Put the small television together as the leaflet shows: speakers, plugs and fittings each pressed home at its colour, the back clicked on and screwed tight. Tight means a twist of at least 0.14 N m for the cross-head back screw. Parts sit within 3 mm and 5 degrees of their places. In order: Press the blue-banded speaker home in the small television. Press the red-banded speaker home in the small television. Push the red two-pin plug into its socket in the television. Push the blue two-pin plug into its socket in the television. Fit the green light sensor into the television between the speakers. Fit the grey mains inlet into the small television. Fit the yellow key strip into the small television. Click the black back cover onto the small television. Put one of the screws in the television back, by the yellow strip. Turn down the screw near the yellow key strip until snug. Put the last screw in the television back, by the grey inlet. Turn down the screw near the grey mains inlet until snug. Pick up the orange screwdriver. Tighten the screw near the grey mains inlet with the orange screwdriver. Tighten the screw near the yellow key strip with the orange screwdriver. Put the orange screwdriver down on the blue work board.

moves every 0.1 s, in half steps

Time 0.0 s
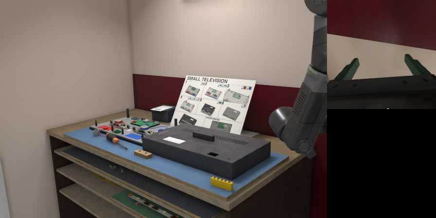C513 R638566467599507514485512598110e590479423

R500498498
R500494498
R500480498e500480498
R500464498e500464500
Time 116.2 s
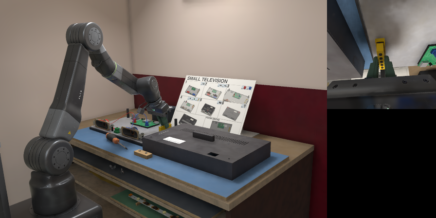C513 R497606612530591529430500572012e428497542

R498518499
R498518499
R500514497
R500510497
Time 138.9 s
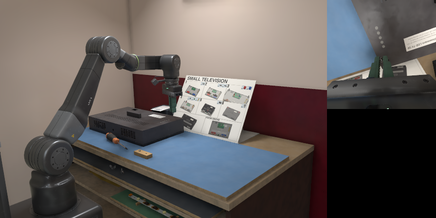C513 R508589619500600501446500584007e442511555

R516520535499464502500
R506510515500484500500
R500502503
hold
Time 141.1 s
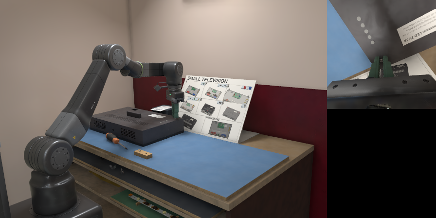C513 R510597624500600500463500593007e445517560

R500502497499620502500
R500502497500620500500
R500502497500622500500
R500502497500622500500
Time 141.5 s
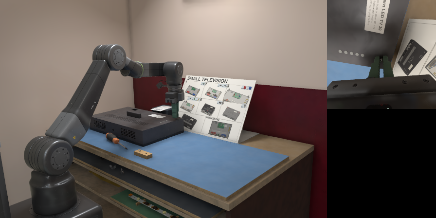C513 R510597624500600500559500581007e445517561

R498502496499622502500
R498502496499622502500
R498500496499620502500
R498500496499620502500
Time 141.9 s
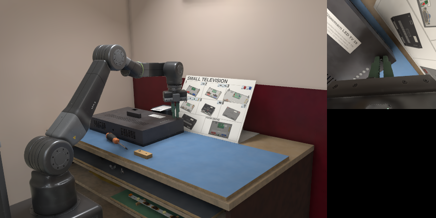C513 R510597624500600500599500516007e445517561

R498500496499622502500
R498500496500622500500
R498500496500622500500
R498500496499622502500
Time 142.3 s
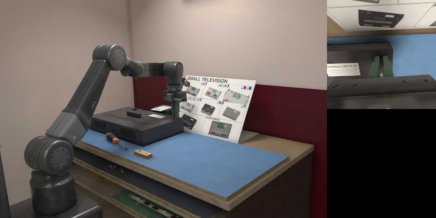C513 R510597624500600500565500424007e445517561

R497500498500620503500
R497500498502620501500
R497500498500620500500
R497500498499622502500
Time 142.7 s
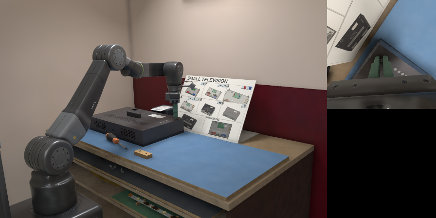C513 R510597624500600500481500402007e445517561

R497500498502622501500
R497500498500620500500
R497500498500620500500
R497498498500620500500
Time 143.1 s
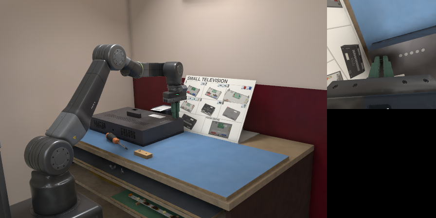C513 R510597624501600500411501455007e445517560

R497498498502620501500
R498498499502620501500
R498498499500612500500
R498498499500570500500
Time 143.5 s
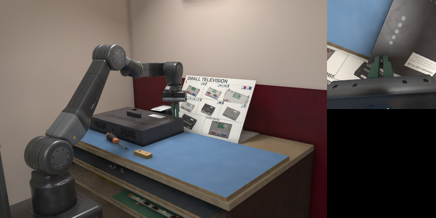C513 R510597624501600500406501535007e445517561

R498498499500524500510
R498498499500504500507
hold
hold
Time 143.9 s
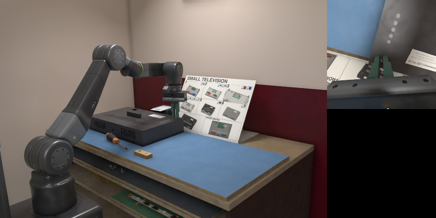C513 R510597624501600500408501540007e445517561

hold
hold
R500498497500492500500
R500498497500450500500
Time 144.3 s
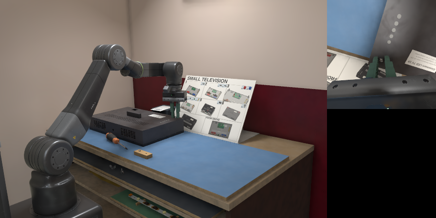C513 R510597624501600500407501537014e445517561

R498498499500406500500
R498498499500384500500
R498500499500380500500
R500500497500380500500
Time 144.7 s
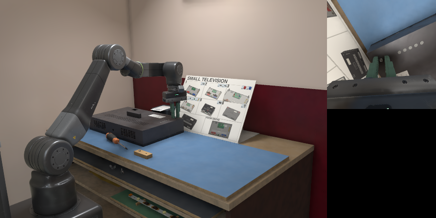C513 R510597624500600500408500460014e445517561

R500498497500380500500
R498498499500380500500
R498498499500380500500
R498498499500380500500
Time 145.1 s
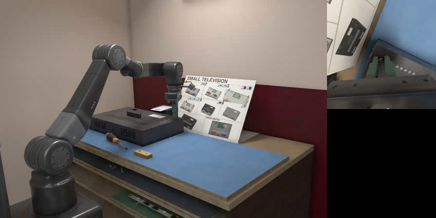C513 R510597624500600500485500401014e445517560

R500498497500380500500
R500498497500380500500
R501498498500380500500
R500498500500380500500
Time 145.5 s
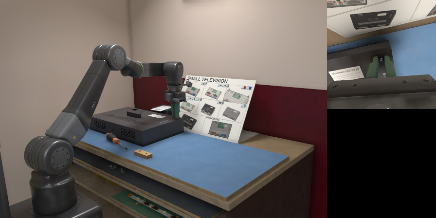C513 R510597624500600500568500427014e445517560

R498500499500380500500
R497498498500380500500
R500498497500380500500
R500498497500380500500
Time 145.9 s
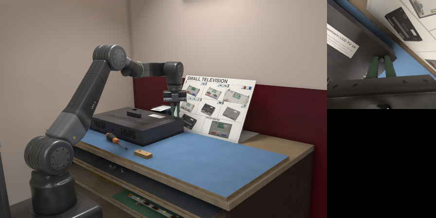C513 R510597624499600500600501509014e446517561

R500500497500380500500
R498498499501380498500
R500498500501380498500
R498498499500380500500
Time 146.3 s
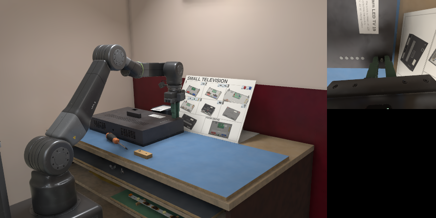C513 R510597624500600500564500577014e445517561

R498498499500380500500
R498498499500380500500
R500498497501380498500
R500500497501380498500
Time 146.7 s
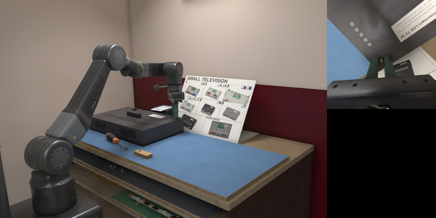C513 R510598624500600500469500595014e445517561

R500498497500388500500
R500498500500430500500
R500498500500476500493
R498498499500496500500
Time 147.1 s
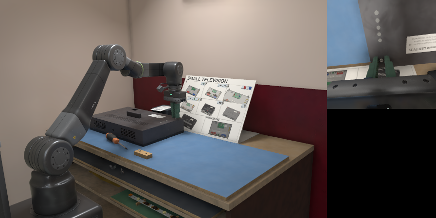C513 R510597624500600500432500573012e445517561

hold
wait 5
R498498496
hold
hold
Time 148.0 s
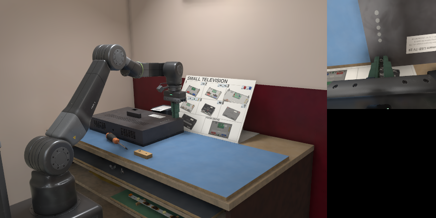C513 R510597624501600500432500573008e445517561

R498498496500550500500
R498498496500600500500
R498498496500620500500
R498498496499622502500
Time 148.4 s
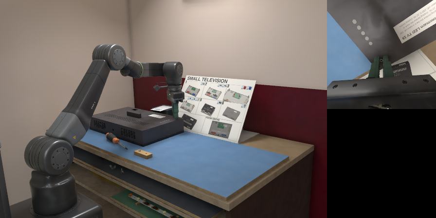C513 R510597624501600500473500596008e445517560

R498498496499622502500
R498498496500622500500
R498498496500620500500
R498498496500620500500
